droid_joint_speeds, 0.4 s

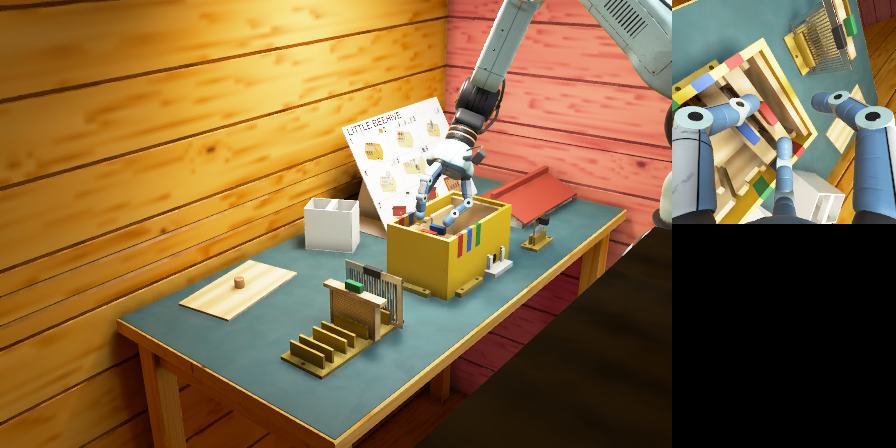R joints 24 36 114 59 51 -87, 449 -34 152, 18 62 -76, 94 12 31, 56, tips 0 -35 147, 33 19 147, -30 18 147. Torso joints 314. Base. Camera 98 1192 663, 38 -84 -39, -92 -40 -3

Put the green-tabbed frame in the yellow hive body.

[-0.52, -0.15, 0.07, 0.26, -0.26, 0.22, 0.64, 0.000, 0.000, 0.000, -0.003, -0.003, 0.000, 0.002, -0.003, -0.001, 0.000, 0.000, 0.000, 0.000]
